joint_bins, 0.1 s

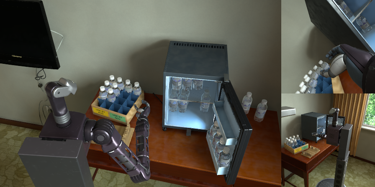R joints -14 31 8 115 10 -13 111, 494 -278 228, 78 62 -2, 62 -78 1, 41, tips 12 12 104, 19 66 105, 5 67 105, -8 33 55, -18 33 50. Torso joints 699. Base. Camera -762 -452 1425, 75 10 -66, 10 -99 -3

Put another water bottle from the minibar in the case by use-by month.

120 122 141 131 127 130 128 130 128 128 128 128 128 128 128 128 128 128 128 128 128 128 128 128 128 128 128
